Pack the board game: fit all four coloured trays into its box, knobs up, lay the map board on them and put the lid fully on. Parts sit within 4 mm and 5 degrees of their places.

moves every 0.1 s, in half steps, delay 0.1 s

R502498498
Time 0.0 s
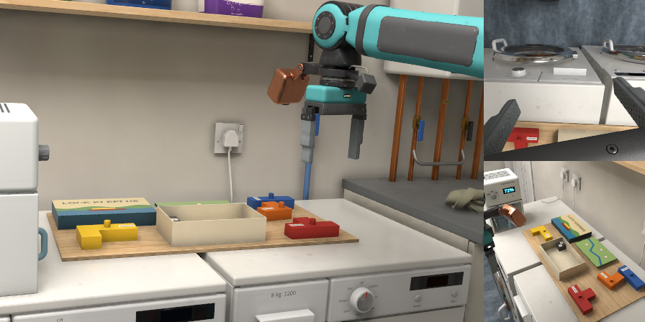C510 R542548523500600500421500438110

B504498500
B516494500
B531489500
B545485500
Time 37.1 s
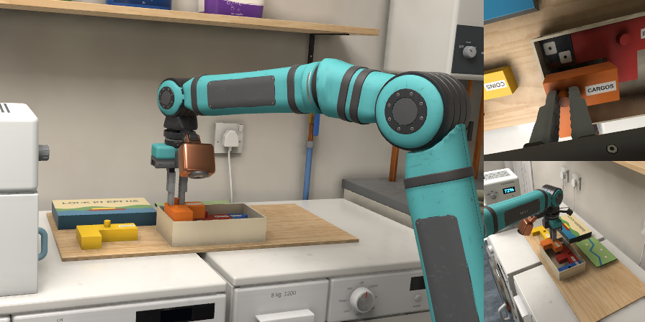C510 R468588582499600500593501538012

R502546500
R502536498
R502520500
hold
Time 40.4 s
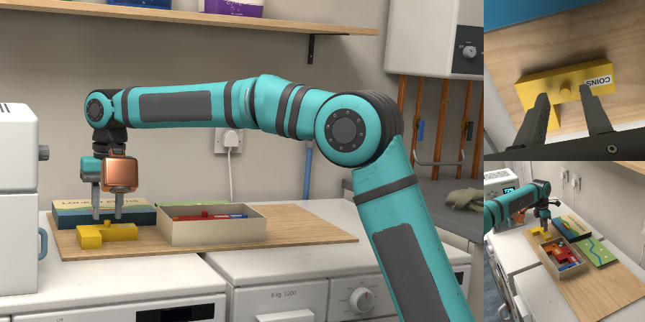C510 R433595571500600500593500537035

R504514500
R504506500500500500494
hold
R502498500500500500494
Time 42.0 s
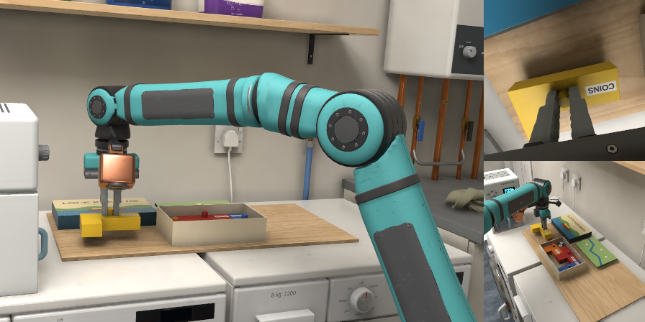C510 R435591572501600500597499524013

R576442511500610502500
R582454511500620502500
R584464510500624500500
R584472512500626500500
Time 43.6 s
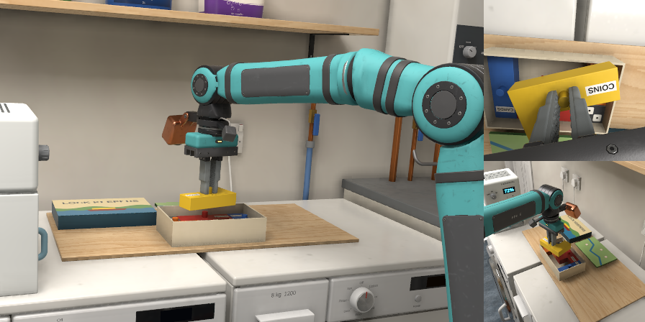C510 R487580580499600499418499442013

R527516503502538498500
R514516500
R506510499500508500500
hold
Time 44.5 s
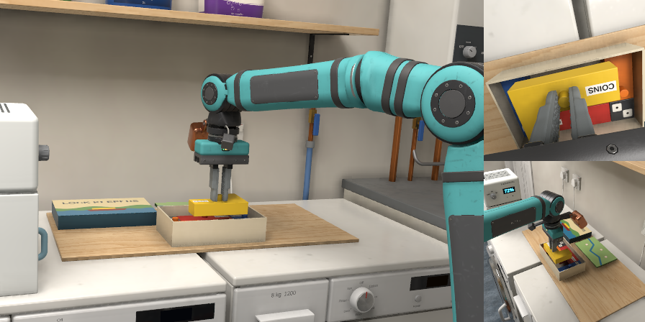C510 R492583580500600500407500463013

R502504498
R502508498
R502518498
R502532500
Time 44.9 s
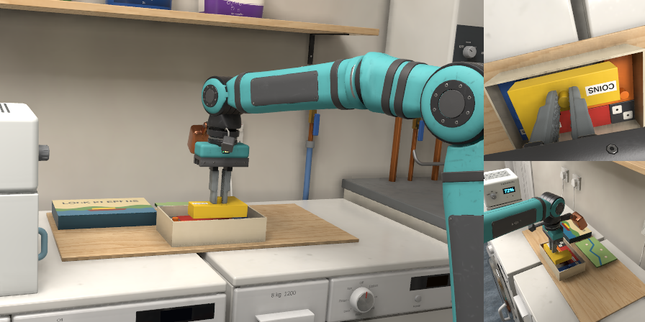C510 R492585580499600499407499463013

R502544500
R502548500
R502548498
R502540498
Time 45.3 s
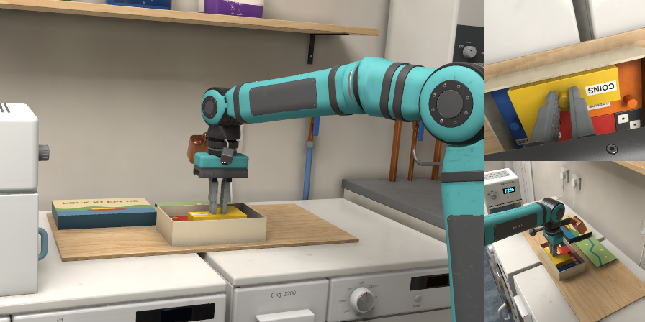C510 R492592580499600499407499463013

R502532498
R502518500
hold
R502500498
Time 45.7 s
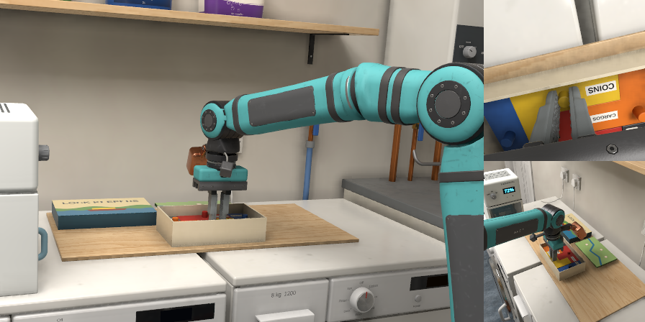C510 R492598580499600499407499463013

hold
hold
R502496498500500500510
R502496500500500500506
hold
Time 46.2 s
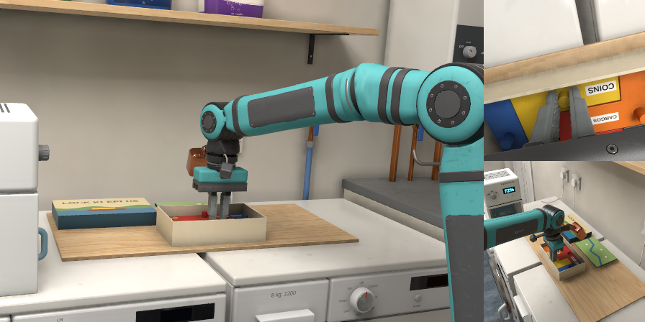C510 R492598580499600499407499463021

R500494500
R500484498
R502468498
R502438500
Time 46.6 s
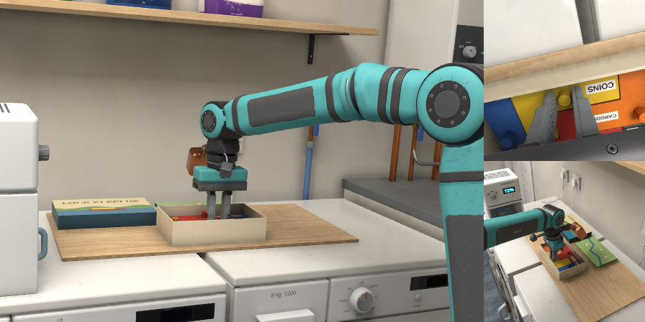C510 R492598580499600499407499463019

R503416508496500504540
R513424539482502520540
R523448576466504538540
R531470609454504556536
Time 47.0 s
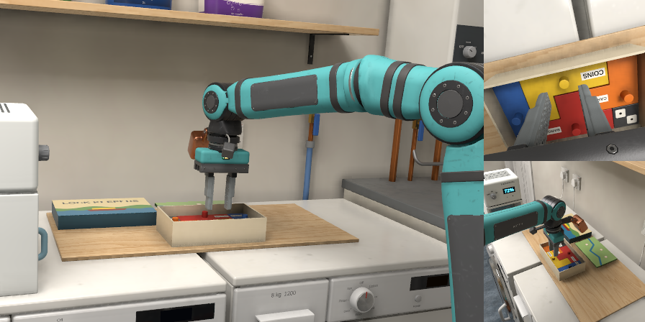C510 R492586581497600497407496463044

R533478625454502568500
R533480629459502577500
R535480631465502583500
R536486635470502586500
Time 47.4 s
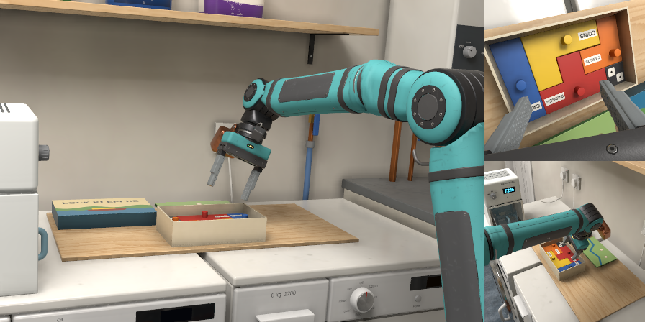C510 R497582600463589472416455470080

R536492635476504587500
R536504633482506587500
R535514625486510584500
R530532603486510570500
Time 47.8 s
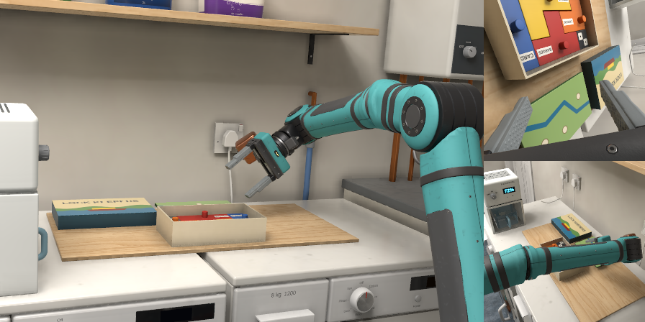C510 R503581623426556462447417481080

R523548580488510554500
R514550547490508531500
R507540523492506517500
R501524506
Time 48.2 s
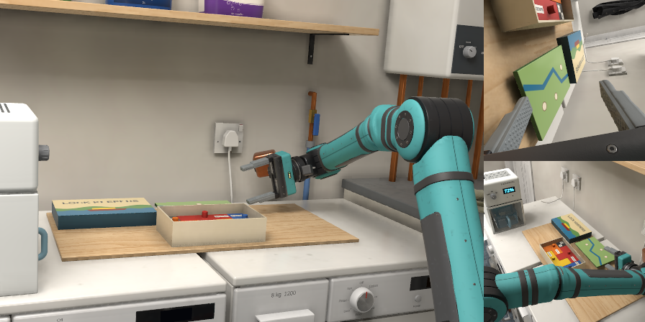C510 R507588639410524463478403490080

hold
hold
hold
hold
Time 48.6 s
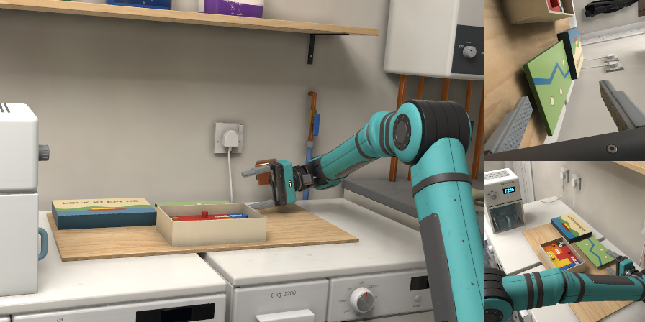C510 R508591640409521464481402492080

hold
hold
R498498496
hold
hold
R498496496
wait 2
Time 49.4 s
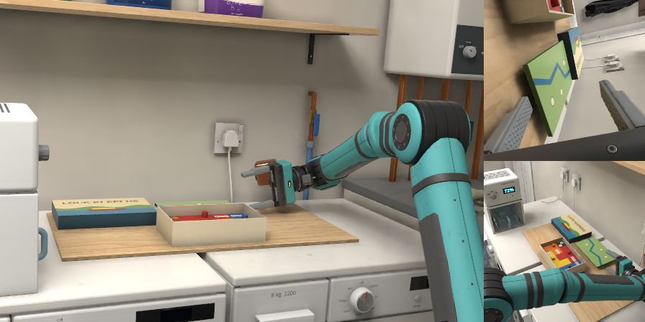C510 R507591640409521464480402492080

hold
R495508495
R487516491
R480520488
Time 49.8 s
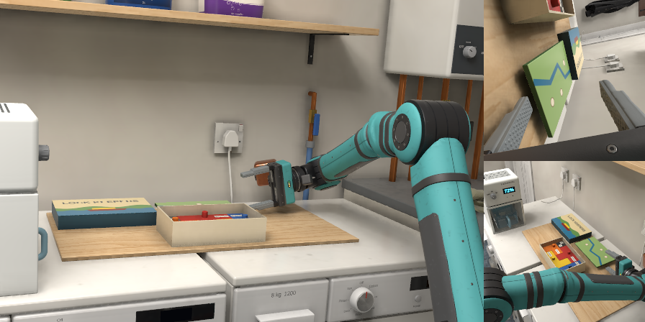C510 R507592639409521464480402492080

R474516487
R474508487
R472502487
R468500486
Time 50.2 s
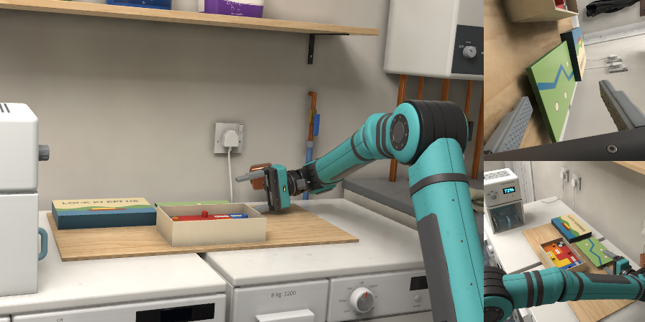C510 R504594638409521464480402492079

R468500486
R477500489
R485500492498500502494
hold
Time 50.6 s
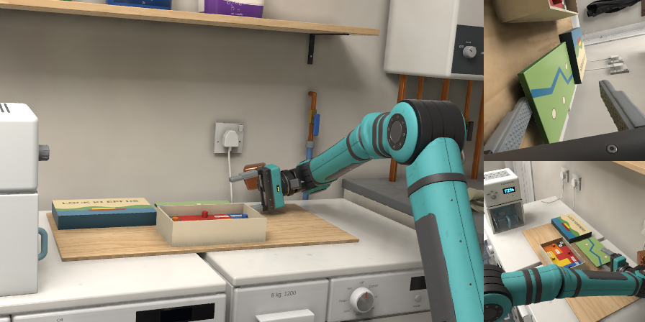C510 R500594636409522464480402492079

R496498496500500502494
hold
R502494498500500500494
hold
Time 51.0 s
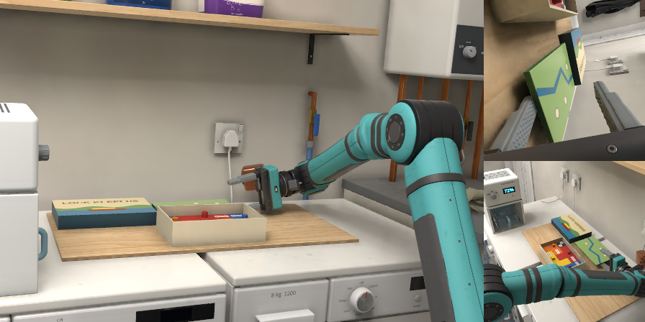C510 R498594636409521464481402492062

R500498498500500500494
hold
R502498498500500500494
hold
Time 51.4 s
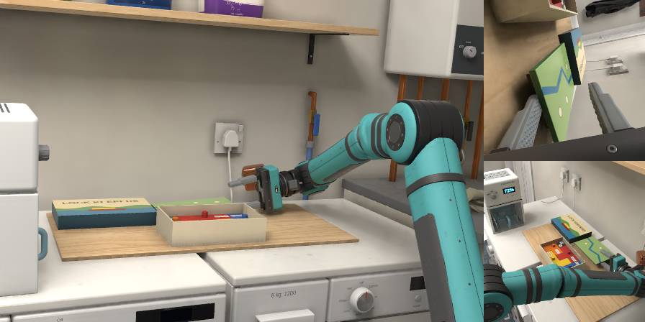C510 R499595636409521464481402493050

R500496498500500500494
hold
R500496496500500500494
hold
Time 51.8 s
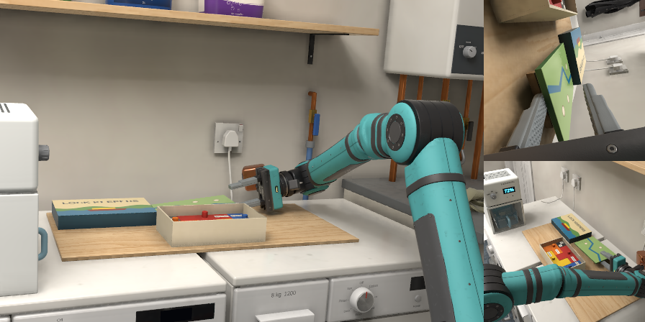C510 R499594636409521463481402493038

R500498498500500500494
R500498498
R500498498502500500494
hold
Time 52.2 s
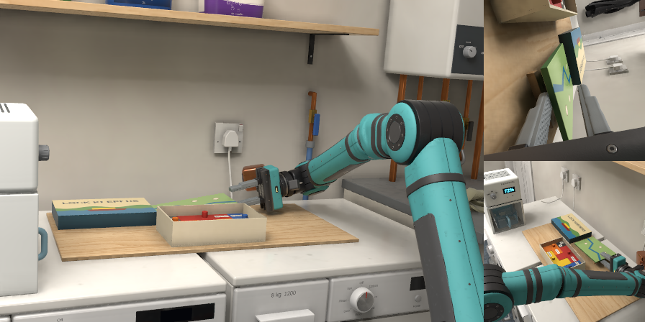C510 R499595636409521463481402493026

R500496496500500500494
hold
R500496498500500500494
hold
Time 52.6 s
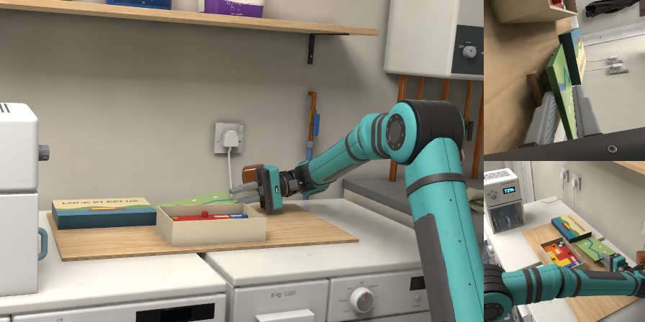C510 R499594636409521463481402493014

R500496498500500500495
hold
R500498498500500500497
hold
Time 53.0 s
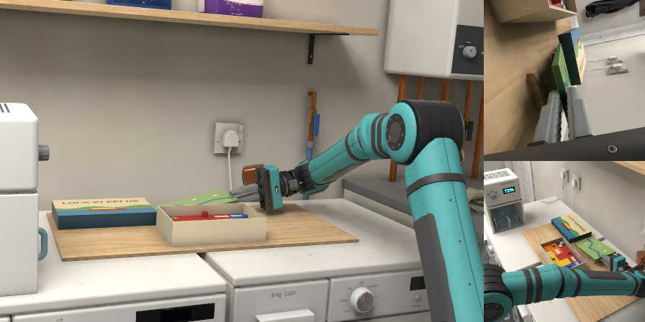C510 R499594636409521463481402493007

R500496496500500502500
R499488494499500506500
R499476488495500513500
R499456478491500525500
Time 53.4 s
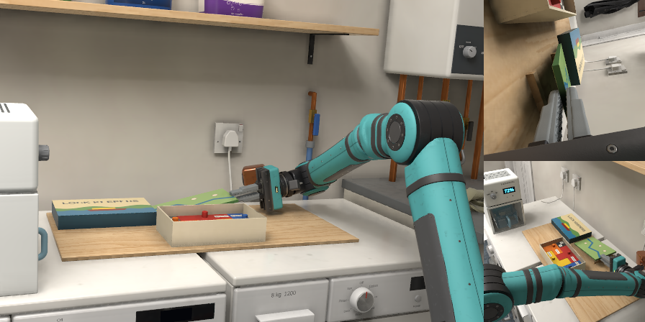C510 R499594636409519463482402493007

R504438463486500536500
R514432432488500532500
R527436400
R535448373
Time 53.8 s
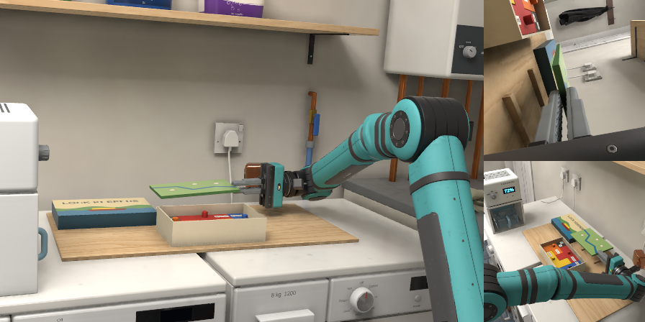C510 R500585629407501463499400500007

R540464362
R540482362
R539496369
R533508389
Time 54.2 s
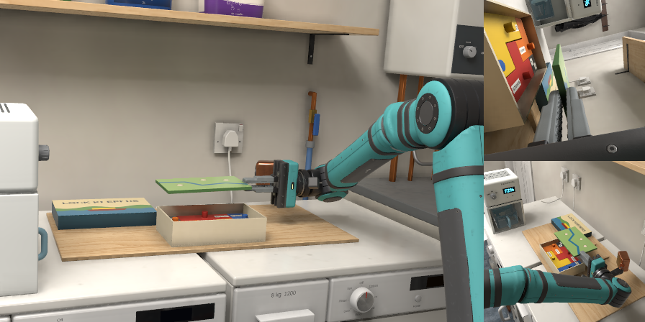C510 R506580607407500463500400500007

R524518415
R514522448
R505520473
hold
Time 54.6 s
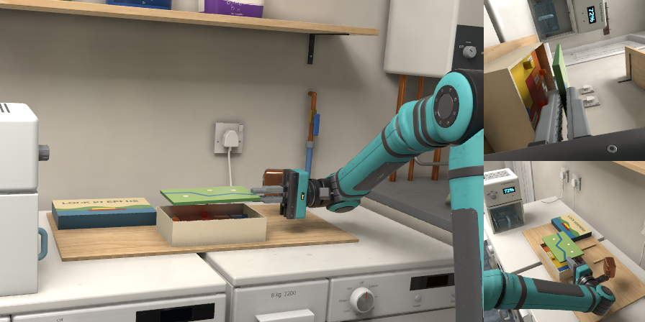C510 R510583594407500463500400500007

R500504496
hold
hold
hold
R502496498504500496500
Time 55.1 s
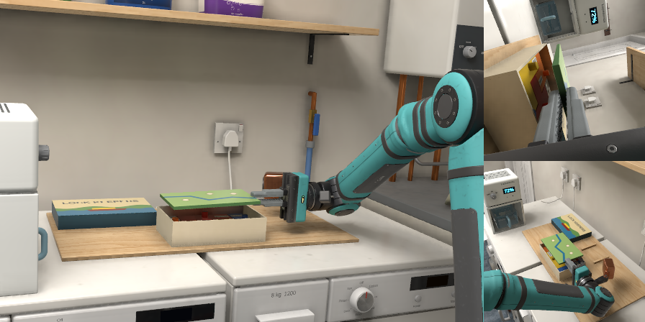C510 R510584593407500463500400500007

R504496500505500491500
R508496499507498487500
R508498499507498487500
R506498497505498489500
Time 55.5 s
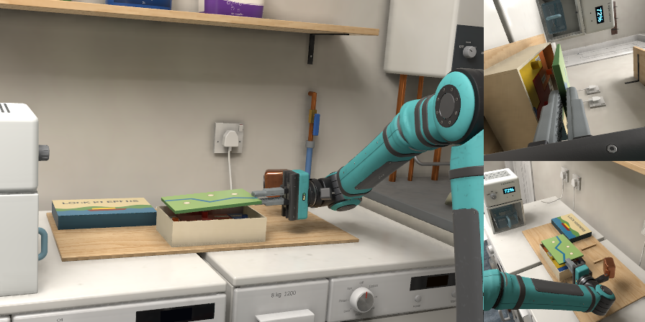C510 R511584593408506462494400498007

R502498498
R500504498
R498512498
R498518498
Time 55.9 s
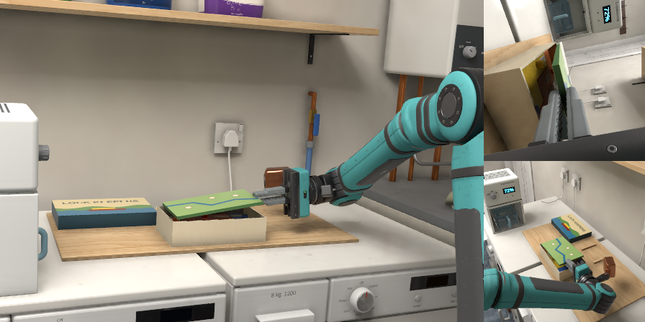C510 R512585594408510462491401496007

R500518498
hold
R500504496500500500510
hold
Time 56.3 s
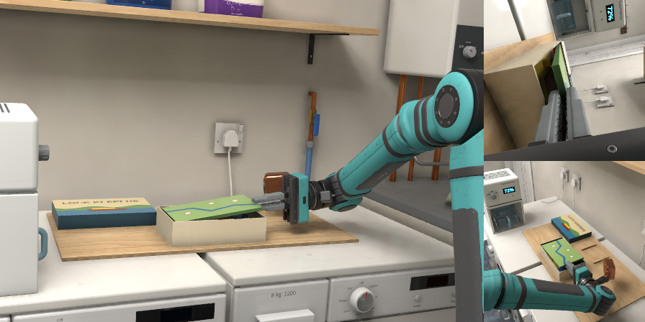C510 R512588594408510462491401496007

R500498496
hold
hold
R500498498504500496500
R498498498505500487500
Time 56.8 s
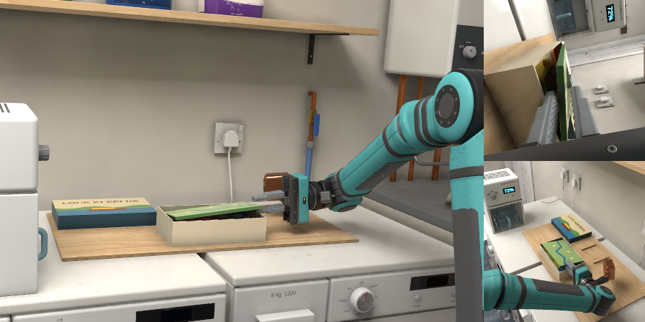C510 R512588594408510462491401496017

R498498496511500475500
R495500495516500462500
R497500494521500453500
R498502496520500451500
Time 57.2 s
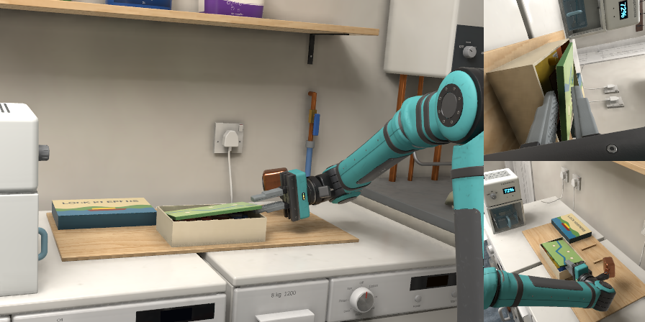C510 R511588593410523462479403492017

R500500498517500460500
R500498500513500472500
R504494502508502485500
R510490503
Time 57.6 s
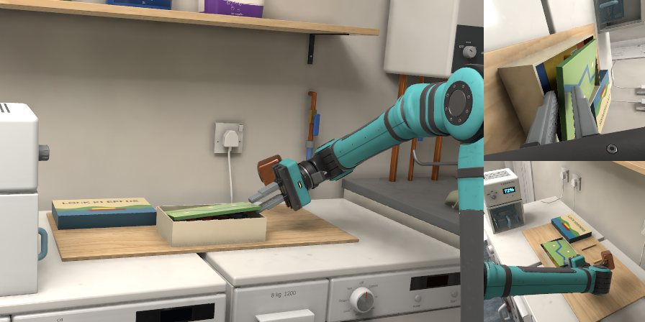C510 R511589593419547466457412482017

R517486504502500498500
R521480506
R519478506
R517476504
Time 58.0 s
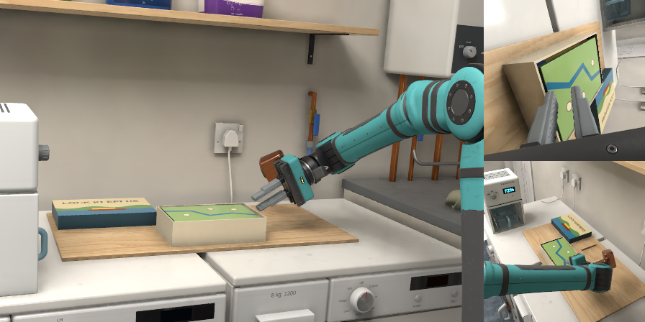C510 R513587594420550467454413481017

R510482501
hold
hold
hold
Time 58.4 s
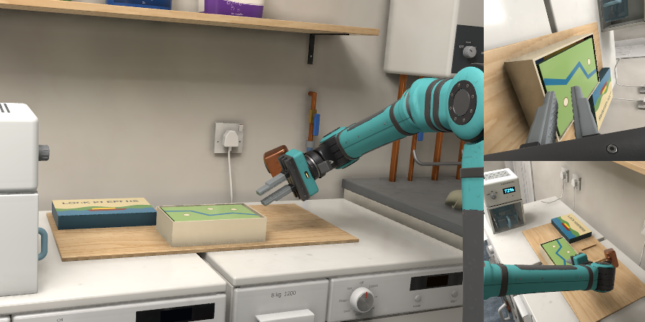C510 R515584595420550467454413481017

R487496493500500498483
R473496489501500494500
R443494478503500490500
R416494470504498485500
